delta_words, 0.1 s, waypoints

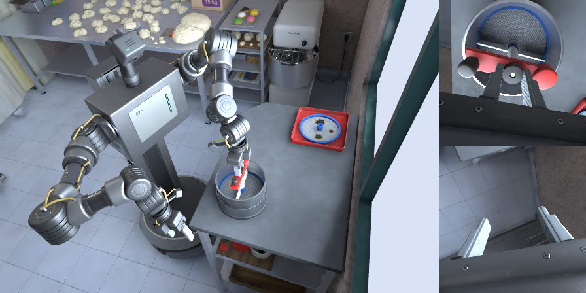R -241 942 453, 29 94 -15, 88 -33 -35, 75. L -26 873 668, 0 100 0, 30 0 95, 28. Camera 1066, -8 74 67, 99 11 0

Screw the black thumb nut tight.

R right 1 L right 0 ccw 1 open 10
